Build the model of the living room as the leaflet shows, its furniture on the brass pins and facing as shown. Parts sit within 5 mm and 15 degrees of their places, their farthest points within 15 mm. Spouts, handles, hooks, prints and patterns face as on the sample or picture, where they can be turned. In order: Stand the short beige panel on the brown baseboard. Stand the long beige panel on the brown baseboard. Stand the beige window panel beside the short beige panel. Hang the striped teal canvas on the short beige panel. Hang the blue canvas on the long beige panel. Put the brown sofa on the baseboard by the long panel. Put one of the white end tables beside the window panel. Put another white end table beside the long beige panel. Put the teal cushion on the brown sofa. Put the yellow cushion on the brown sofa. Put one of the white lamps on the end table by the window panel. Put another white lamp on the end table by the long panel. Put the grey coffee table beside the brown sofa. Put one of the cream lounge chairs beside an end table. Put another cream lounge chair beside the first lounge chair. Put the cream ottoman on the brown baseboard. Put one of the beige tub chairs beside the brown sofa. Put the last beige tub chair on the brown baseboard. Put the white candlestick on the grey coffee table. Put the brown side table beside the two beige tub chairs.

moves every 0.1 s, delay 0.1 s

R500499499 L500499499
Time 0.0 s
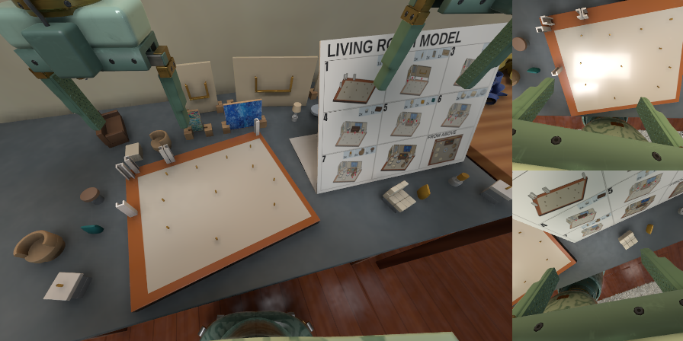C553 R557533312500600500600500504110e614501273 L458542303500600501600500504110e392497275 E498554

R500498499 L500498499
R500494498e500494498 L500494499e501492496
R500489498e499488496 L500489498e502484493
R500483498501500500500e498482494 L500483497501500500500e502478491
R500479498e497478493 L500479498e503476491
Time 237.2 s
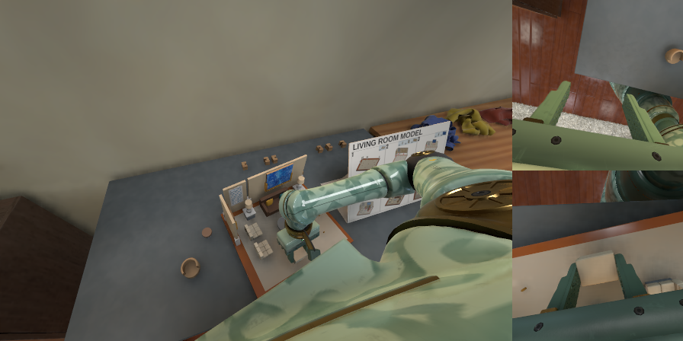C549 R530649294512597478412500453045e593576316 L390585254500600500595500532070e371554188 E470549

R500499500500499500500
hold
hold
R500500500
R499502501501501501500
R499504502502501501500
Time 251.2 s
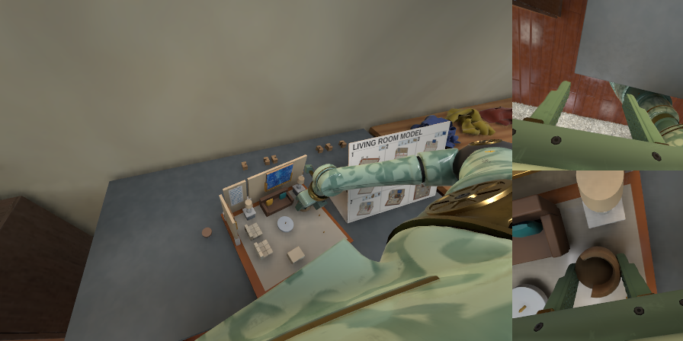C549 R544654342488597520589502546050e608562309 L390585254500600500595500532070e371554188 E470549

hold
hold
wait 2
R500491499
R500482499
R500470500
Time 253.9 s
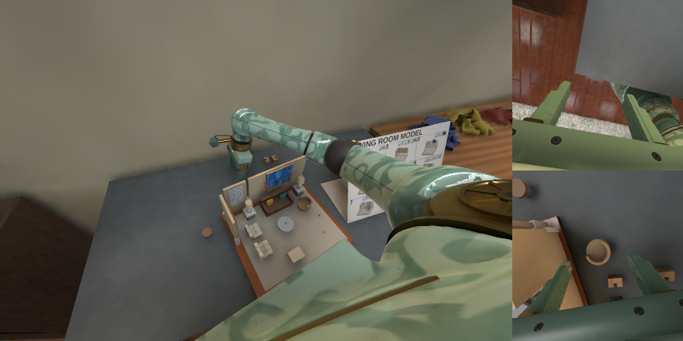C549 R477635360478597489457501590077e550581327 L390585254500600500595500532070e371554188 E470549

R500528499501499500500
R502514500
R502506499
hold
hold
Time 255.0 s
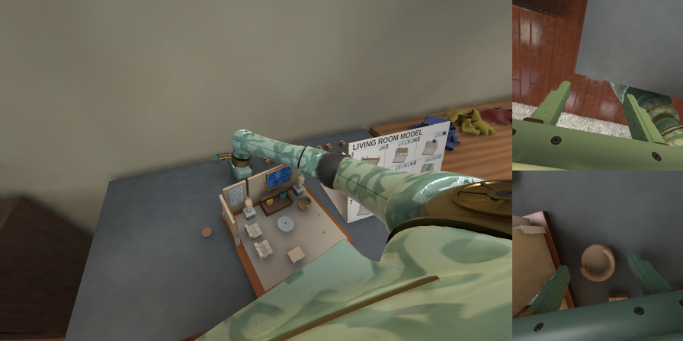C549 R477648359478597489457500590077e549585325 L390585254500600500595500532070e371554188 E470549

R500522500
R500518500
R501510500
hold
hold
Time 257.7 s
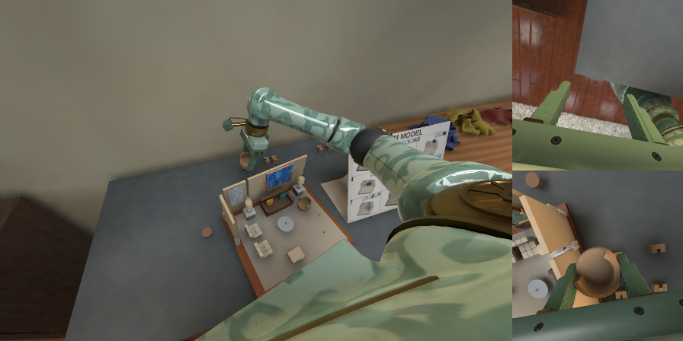C549 R492613360476597493466499594051e567571331 L390585254500600500595500532070e371554188 E470549

R544489468499507499500
R544498467499507499500
R544506467498507500500
R544513468498507500500
R543519470499507500500
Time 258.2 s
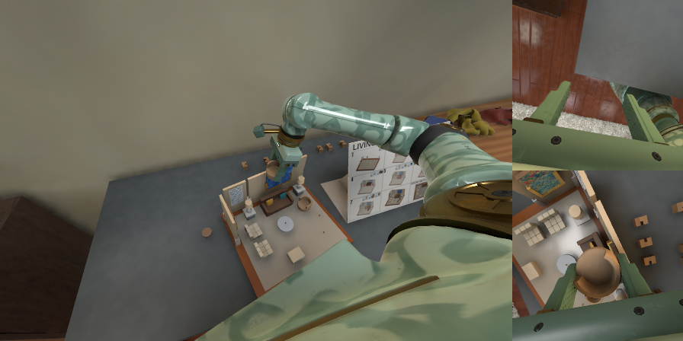C549 R514611344475597495478500598051e593563323 L390585254500600500595500532070e371554188 E470549

R542523472500507500500
R541526473500507500500
R541528474499506500500
R540530474499506500500
R539531475500506500500
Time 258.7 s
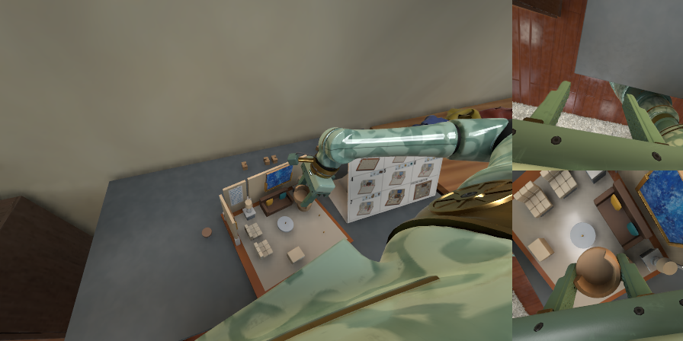C549 R536624330475597497490500600051e612548309 L390585254500600500595500532070e371554188 E470549

R538533476500507500500
R536534477500506500500
R531534480500505500500
R525531484500504500500
R517526489500503499500
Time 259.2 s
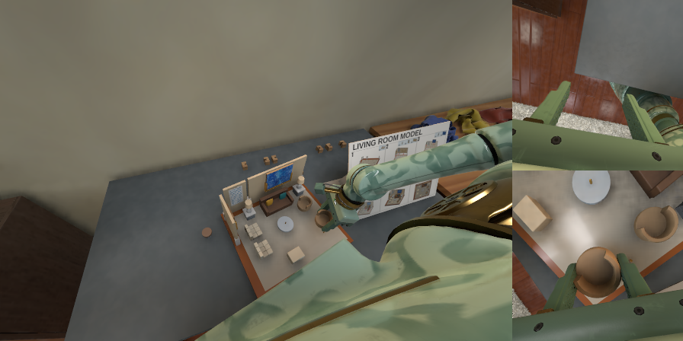C549 R554644318474597500501500600051e617538304 L390585254500600500595500532070e371554188 E470549

R509520494500502499500
R503511498
hold
R500500500
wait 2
R500502500
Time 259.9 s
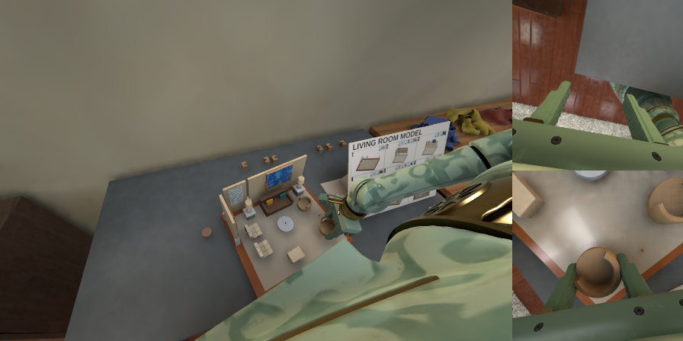C549 R557649316475597501503500600051e617541304 L390585254500600500595500532070e371554188 E470549

R500504500500501501500
R500505500
R500506500
R500506499
R500506499
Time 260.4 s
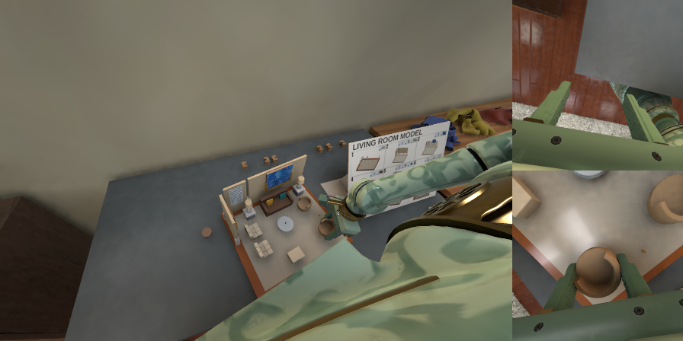C549 R557652316474597501504500600051e616544304 L390585254500600500595500532070e371554188 E470549

R500505500
R500506500
R500507499
R499507499
R499507500
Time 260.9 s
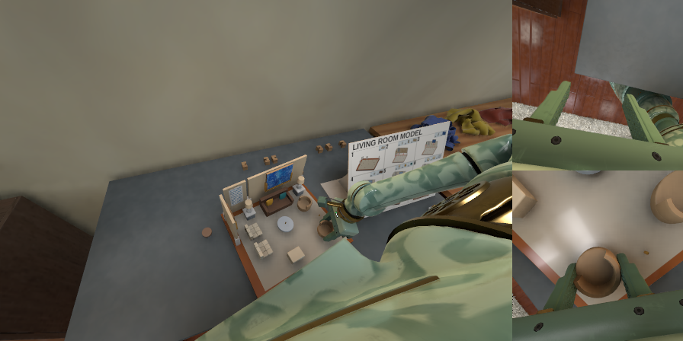C549 R557654316474597501504500600051e616546304 L390585254500600500595500532070e371554188 E470549

R499509500
R499511500
R500500501
R500500500
hold
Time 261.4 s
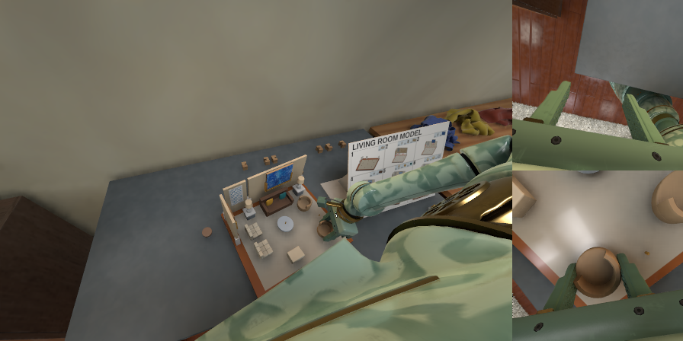C549 R557654317475597501504500600051e616546304 L390585254500600500595500532070e371555189 E470549

hold
hold
hold
R500500500500500500511
hold
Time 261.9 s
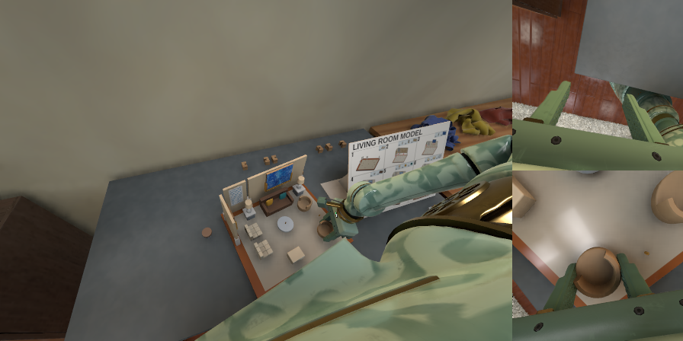C549 R557654316475597501504500600053e616546304 L390585254500600500595500532070e371554188 E470549

hold
hold
hold
R500500499
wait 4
R500491500
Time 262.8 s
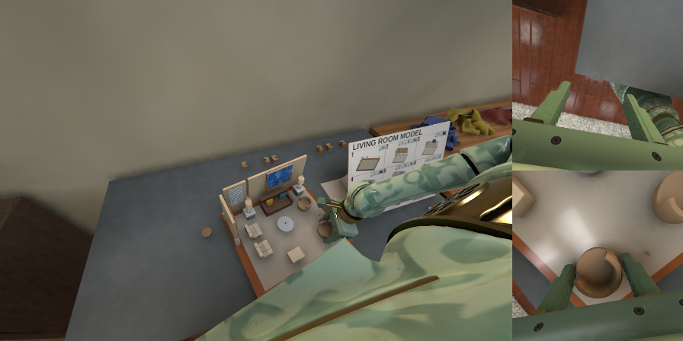C549 R557654316475597501504500600062e616546304 L390585254500600500595500532070e371554188 E470549

R500481500
R501472501500501500500
R504467502500505500500
R515463504500515501500
R526461506501526502497
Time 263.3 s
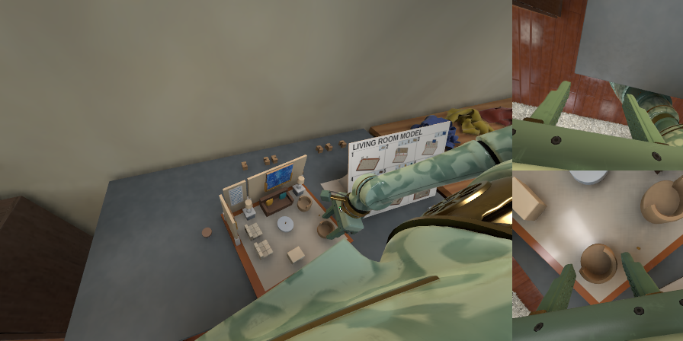C549 R557644317475597502507500600062e617536303 L390585254500600500595500532070e371554188 E470549

R535461509501533503500
R540462510501537503500
R543467510501539502500
R547472511502540502495
R551480512502539501500
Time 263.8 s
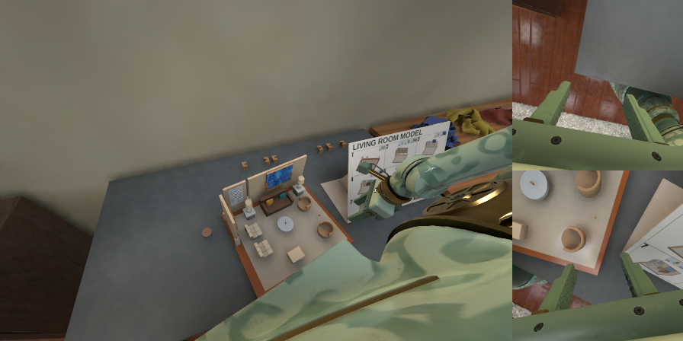C549 R578623322478596519566500575054e618506287 L390585254500600500595500532070e371554188 E470549

R554486513502538501497
R556492514502537501500e506497475
R559497514503537500496e507504479
R558501514503535500500e507508486
R559504514502535499497
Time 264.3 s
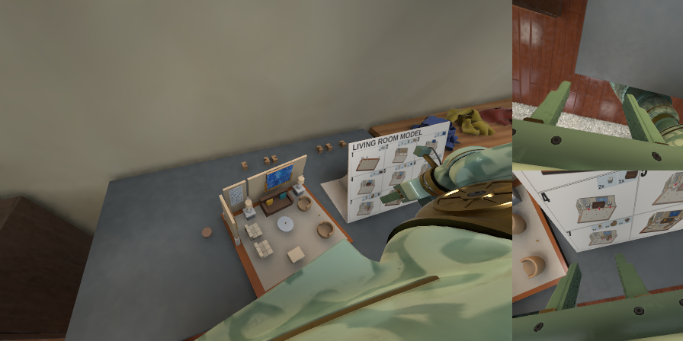C549 R607618329494594533599500516047e620504276 L390585254500600500595500532070e371555188 E470549

R558506514502534499500
R558509513502534498500
R558512512502534498500
R557514511502535498496
R555517511502537497500
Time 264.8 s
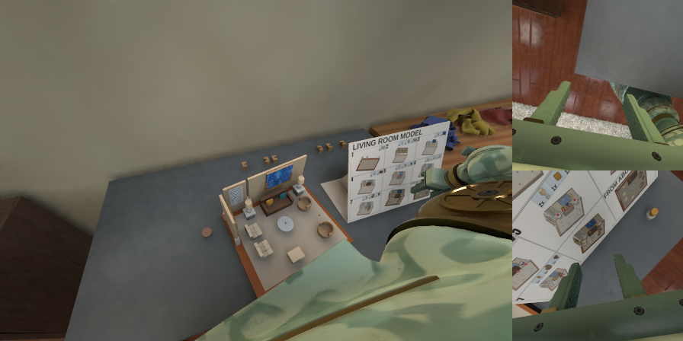C549 R637623336516593533589500455040e623512279 L390585254500600500595500532070e371554188 E470549

R553521510502538497500
R549527508502538497500
R545531506502538496500
R539534504501537496500
R533534503501533497500
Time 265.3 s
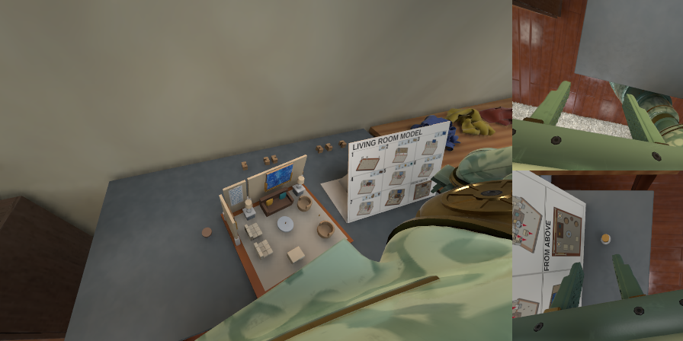C549 R662636340538591517540500409040e622530294 L390585254500600500595500532070e371554188 E470549

R522529502500524498500
R513521501500514498500
R506511500500506498500
R501504501
R500501500500500500500
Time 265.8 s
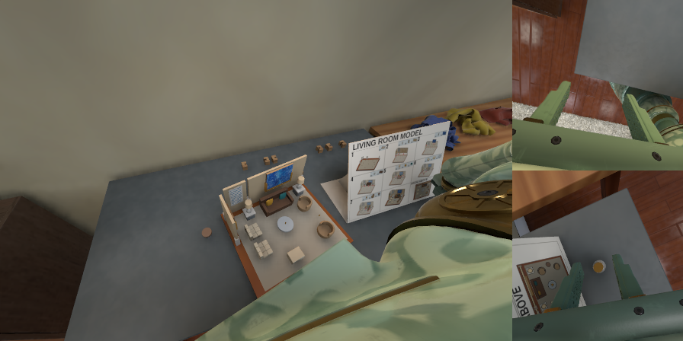C549 R671647340543590504510500400040e618543301 L390585254500600500595500532070e371554188 E470549

R499501500
hold
R499501500
R499508501
R498516501
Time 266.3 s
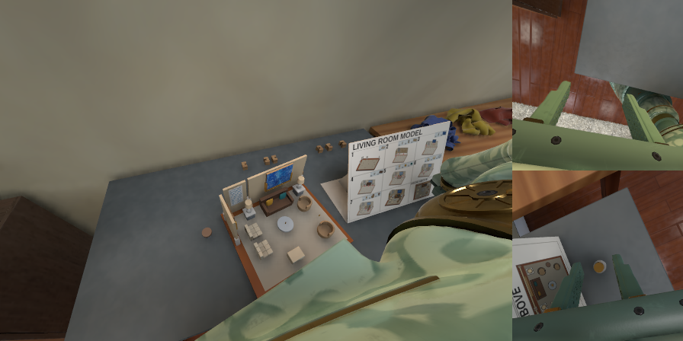C549 R671648341543590504510500400040e618544302 L390585254500600500595500532070e371554188 E470549

R499520501
R500519501
R500512500
hold
hold
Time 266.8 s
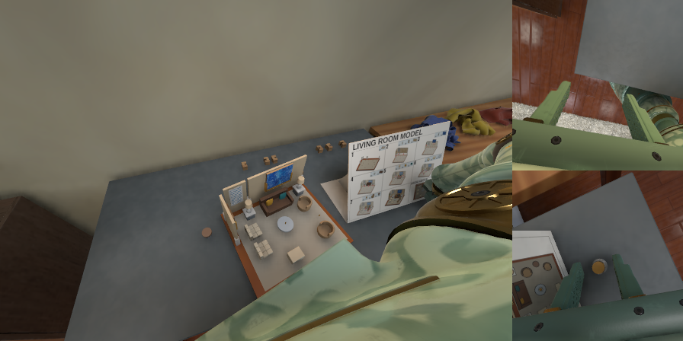C549 R671656341543590504510500400040e615551305 L390585254500600500595500532070e371554188 E470549

R500499500500500500460
hold
hold
hold
hold
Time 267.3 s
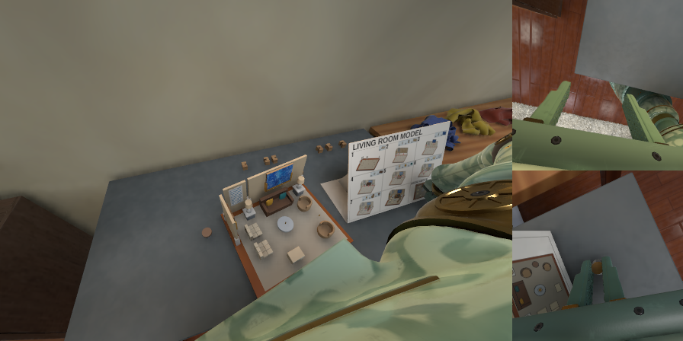C549 R671656341543590504510500400013e615551305 L390585254500600500595500532070e371554188 E470549

hold
R498490500500499500500
R495480499500496500500
R482473496500489500500
R468472495499481500500
R456474496500474500500e515461471
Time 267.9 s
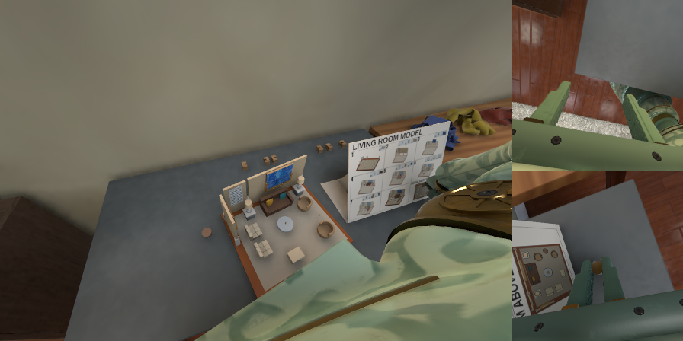C549 R664647340543590510525499403013e620538299 L390585254500600500595500532070e371554188 E470549

R448478496500469501500e513467468
R445483495500467501500
R444485494499467501500
R443487494499467501500
R442487494499466501500
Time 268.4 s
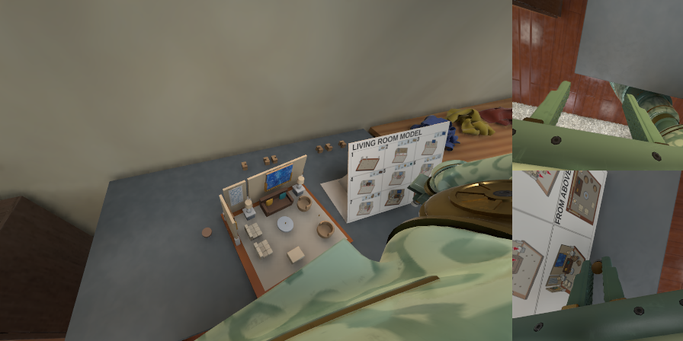C549 R639637338532590530569499428013e624526287 L390585254500600500595500532070e371555188 E470549

R442488493500466501500
R442488493500466501500
R442488493499466501500
R442489493499466500500
R441489493499467500500
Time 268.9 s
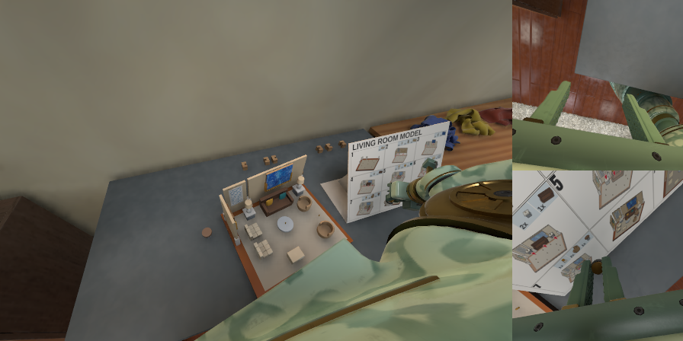C549 R609630335509590543598500480013e625520280 L390585254499600500595500532070e371555188 E470549

R442489493499467501500
R441490493499467501500
R440491493500467501500
R441494493500467500500
R441496493499467500500
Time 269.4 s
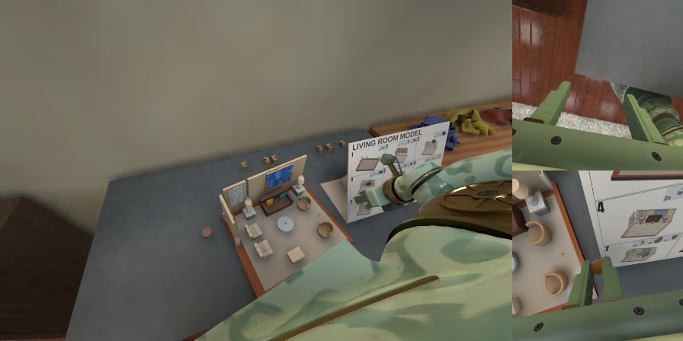C549 R578625331484590540592499538013e623517284 L390585254500600500595500532070e371555188 E470549

R441500492499466501500
R441504491499466501500
R443508491500467501500
R443511491500466500500
R445515491500466500500
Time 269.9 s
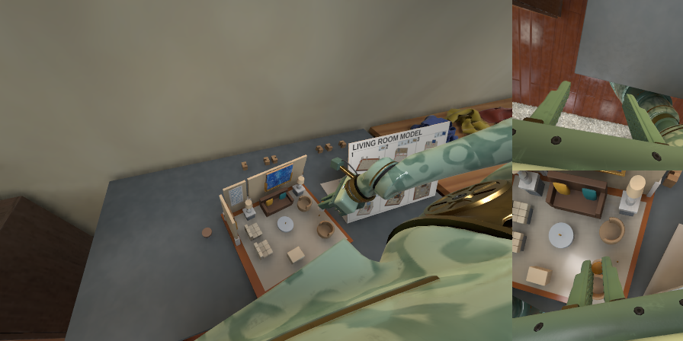C549 R544627326462590521548500588013e617529302 L390585254500600500595500532070e371555188 E470549

R448519491499468500500
R455522491499472500500
R463523492500476501500
R477521495500485501500
R489518498500493500500
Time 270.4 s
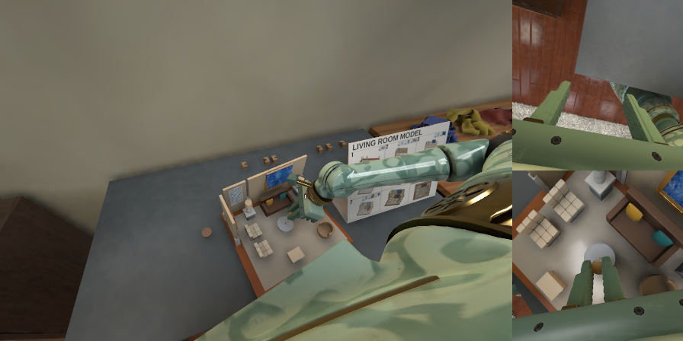C549 R524637322456590502506500600013e613554307 L390585254500600500595500532070e371555188 E470549

R497510499
R500503499501499500500
hold
hold
R501500500
R501502500
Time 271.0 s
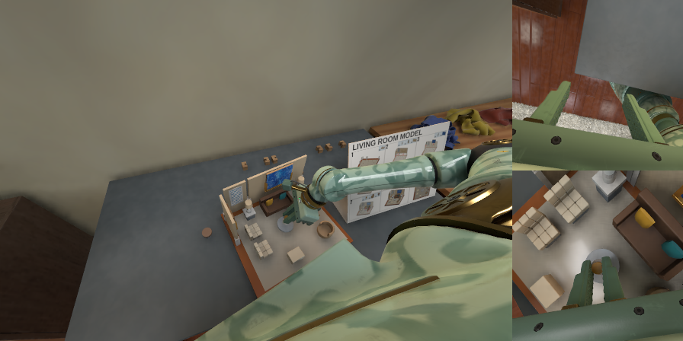C549 R523641322456590501502500600013e610561307 L390585254500600500595500532070e371555188 E470549

R501505501
R501506501501500501500
R501505501
R501505500
R501506500
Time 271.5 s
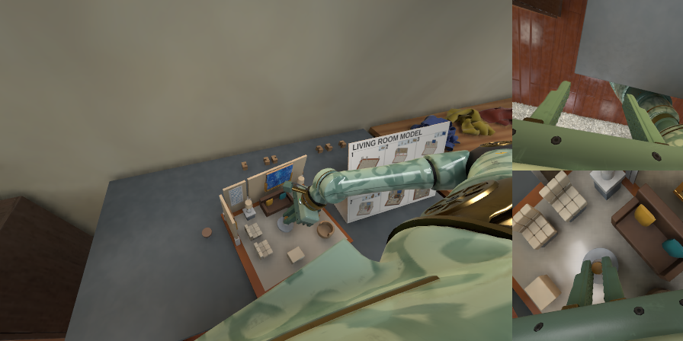C549 R523644323455590502502499600013e610562307 L390585254500600500595500532070e371555188 E470549

R500507499
R500507499
R500508500
R499508500
R499510500
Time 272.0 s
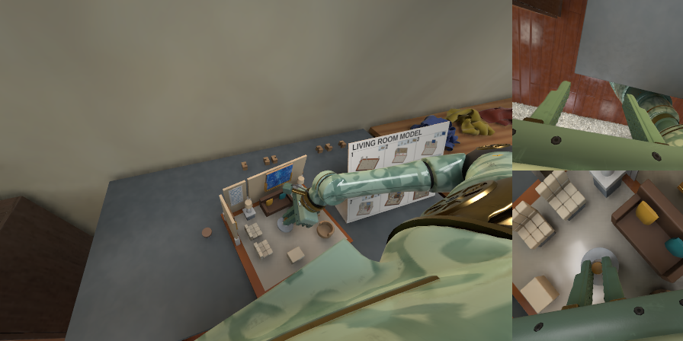C549 R523646323455589502502499600013e610563307 L390585254500600500595500532070e371555189 E470549

R498512500
R500500501
hold
R500501500500500500500
hold
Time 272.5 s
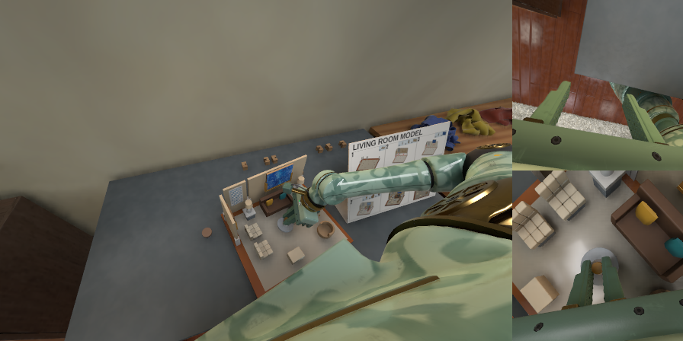C549 R523645322456590502502499600013e610563306 L390585254500600500595500532070e371555188 E470549

R500501500
hold
R500500500
hold
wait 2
R500500500500500500511
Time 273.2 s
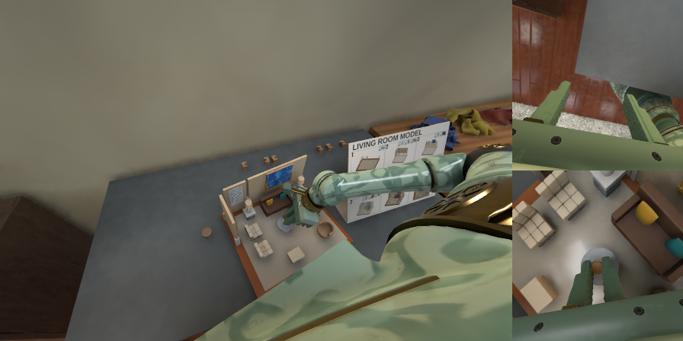C549 R523645323455589502502499600013e610563307 L390585254500600500595500532070e371555188 E470549

hold
hold
hold
R501491500
R500482500500501500500
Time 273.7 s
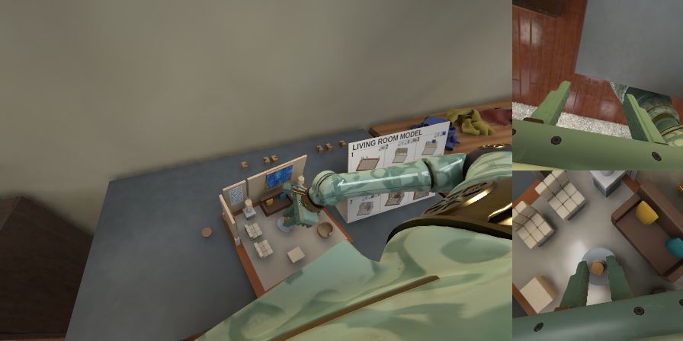C549 R523645322455589502502499600024e610563307 L390585254500600500595500532070e371555188 E470549

R494471499500503499500
R485465498499506497503
R473462497499510495500
R464462495499513493504
R459465495499516492500
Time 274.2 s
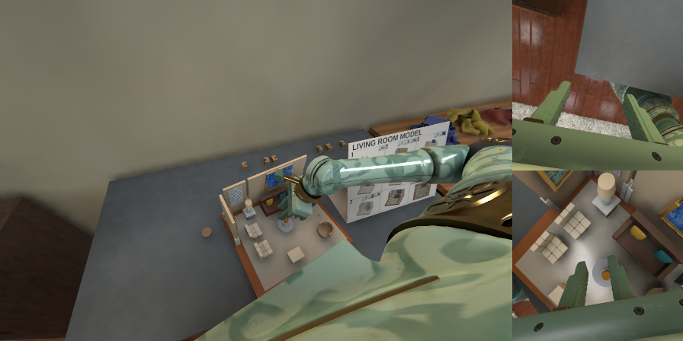C549 R515629321461592506513500599030e609561309 L390585254500600500595500532070e371555188 E470549

R457469495499517492505
R456472494498517492500
R455474494498517492508
R452478494498517492500
R451483494497517492510
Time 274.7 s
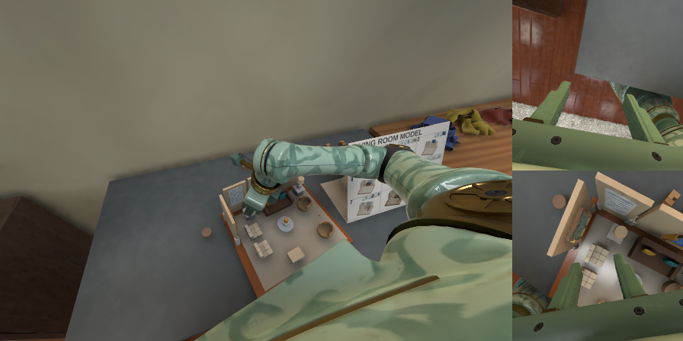C549 R493614318476597511542500591043e579577323 L390585254499600500595501532070e371555188 E470549

R449490494496517493500
R450497494495517493505
R454505495495517494500
R458513497495517495500
R466526500495516495500
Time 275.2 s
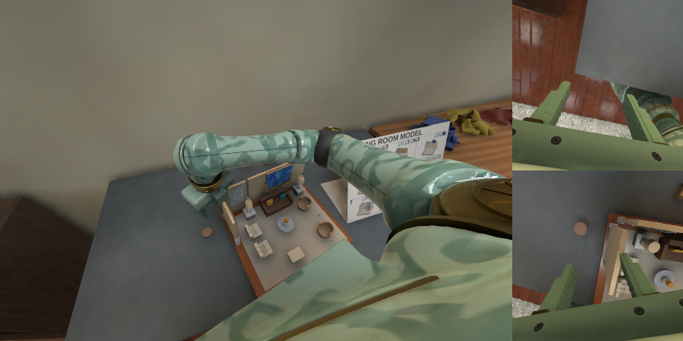C549 R467612315493599507567499574058e542571332 L390585254499600500595501532070e371555188 E470549

R473537501495515496500e472520482
R481547501496511498500e484530478
R489554500497507499500
R495554500498504500500
R499550500
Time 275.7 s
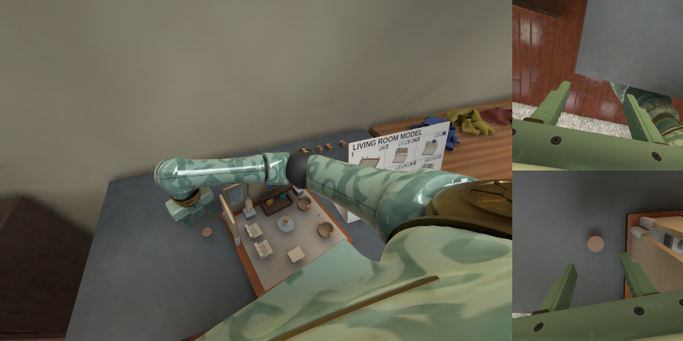C549 R455636315501600500581499559058e527583321 L390585254500600500595500532070e371555188 E470549

R500539500500501501500
R501529500
R502515500
R502506500
hold
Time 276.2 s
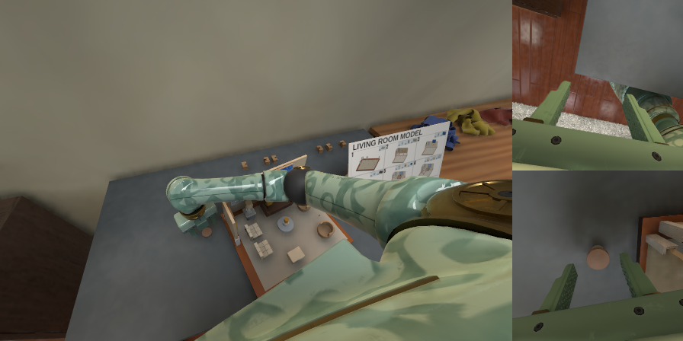C549 R455648315500600500581500558058e527589317 L390585254500600500595500532070e371555188 E470549

hold
hold
R501509499
R502517498
R502520498
R501518499
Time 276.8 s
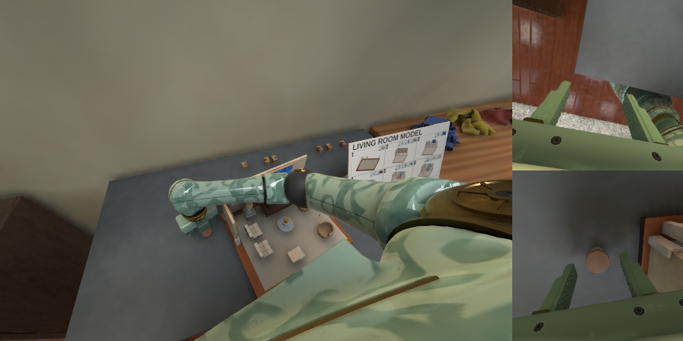C549 R455652315500600500581500558058e527590315 L390585254500600500595500532070e371555188 E470549

R500511500
hold
hold
R501499500500500500460
R501500500500500500460
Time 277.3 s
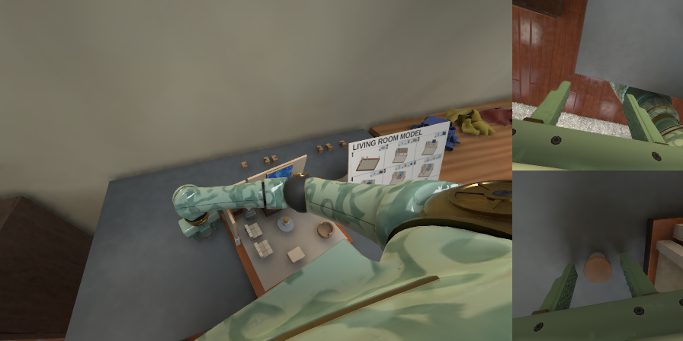C549 R455657315500600500581500558058e527592314 L390585254500600500595500532070e371555188 E470549

R500500500500500500460
R500500499500500500490
R500500499500500500490
R500500500500500500490
hold
R501500500
hold
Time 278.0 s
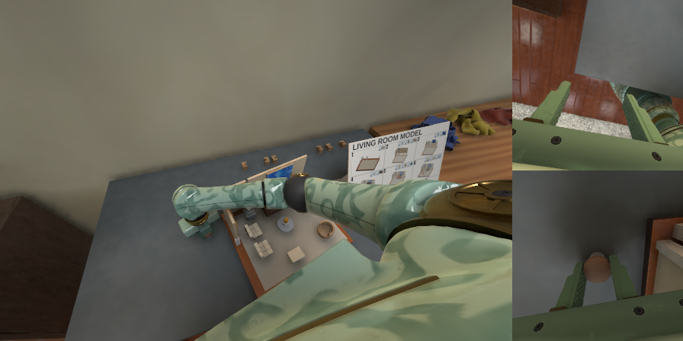C549 R455657315500600500581500558031e527592314 L390585254500600500595500532070e371555188 E470549

hold
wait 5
R501491497
R502481494500501500500
R505471484500502500500
R508467473500503500500
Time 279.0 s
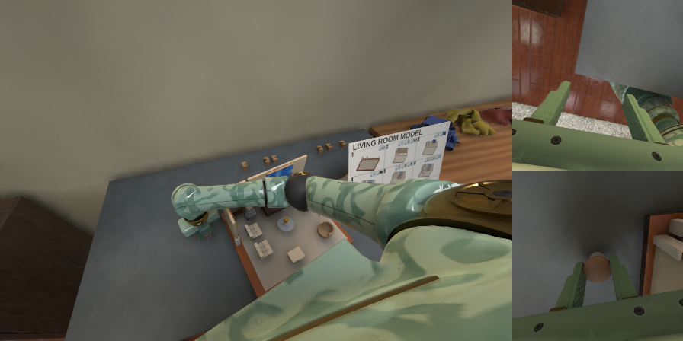C549 R456653313500600500581500558031e528591315 L390585254500600500595500532070e371555188 E470549

R511464465500503500500
R514464463500504500500
R522466466499504500500
R532469473499504499500
R542476485499503499500
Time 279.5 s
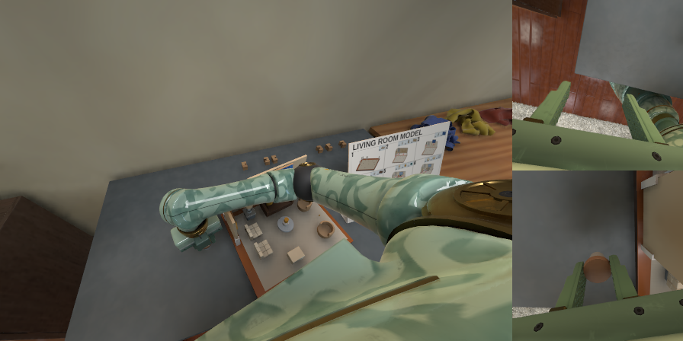C549 R463635297499600500585501553031e532587320 L390585254500600500595500532070e371555188 E470549

R550484497499503499500e539490515
R553491508e550493511
R554496514500502499500e556493507
R553500519e560492502
R553503522e562491496
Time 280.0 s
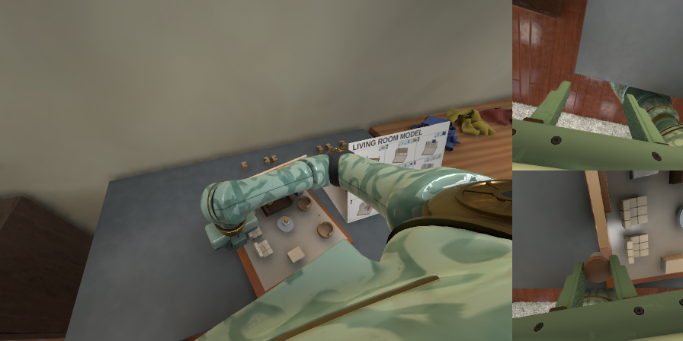C549 R490628298499600500587501549031e560581326 L390585254500600500595500532070e371555188 E470549

R551504523499501499500e561488492
R551505524e561483488
R550505524e558479485
R550505524
R550506524
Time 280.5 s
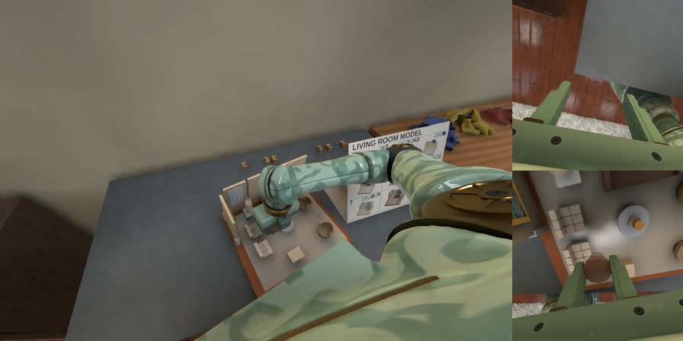C549 R514630309499600499588501548031e585575322 L390585254500600500595500532070e371555188 E470549

R549507525500501499500
R549508525
R548509525
R548512526
R546515526
